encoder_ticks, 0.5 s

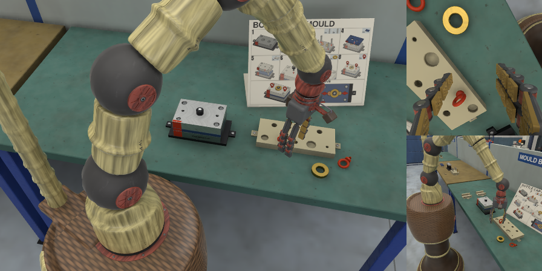R joints 20 17 31 96 1 37 -102, 539 -177 957, 0 1 -100, -99 15 0, 72. Torso joints 277. Base. Camera -203 -402 1807, 53 40 -75, 59 -81 -2
2272,2237,2397,3142,2062,2466,887,72,277,0,0,2048

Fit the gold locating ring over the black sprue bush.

2361,2338,2387,3043,2050,2468,922,72,277,0,0,2048
